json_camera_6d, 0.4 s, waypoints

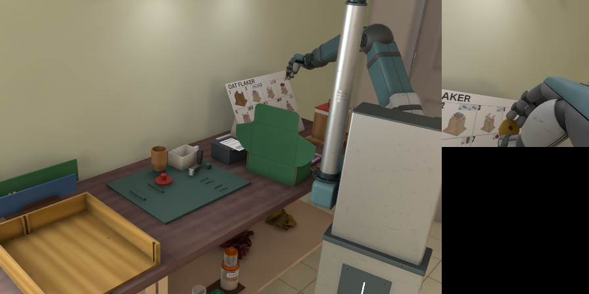R 297 -317 1907, -37 57 73, 6 -77 63, 22, tips 15 28 124, 21 65 125, 4 64 125. Base. Camera 1613, 5 -92 -40
{"arm": {"position": [0.297, -0.317, 1.907], "rotation": [-0.928, -0.275, -0.250, 0.058, -0.771, 0.635], "gripper": 0.022, "thumb": [0.015, 0.028, 0.124], "index": [0.021, 0.065, 0.125], "middle": [0.004, 0.064, 0.125]}, "base": [0.000, 0.000, 0.000]}

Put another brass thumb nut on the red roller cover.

{"arm": {"position": [0.425, -0.263, 1.972], "rotation": [-0.943, -0.333, -0.019, 0.194, -0.594, 0.780], "gripper": 0.007, "thumb": [0.015, 0.038, 0.122], "index": [0.020, 0.058, 0.123], "middle": [0.004, 0.061, 0.124]}, "base": [0.000, 0.000, 0.000]}
